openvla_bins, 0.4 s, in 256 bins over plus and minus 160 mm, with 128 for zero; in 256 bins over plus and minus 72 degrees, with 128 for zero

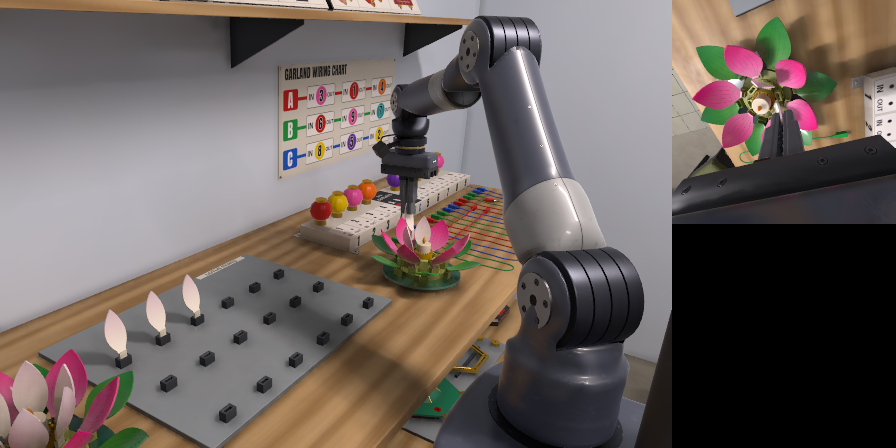R 154 -35 1204, 1 95 30, -83 -16 53, 3. Base. Camera 525, 4 -94 -34

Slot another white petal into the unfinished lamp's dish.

128 138 131 128 128 128 0 128 128 128
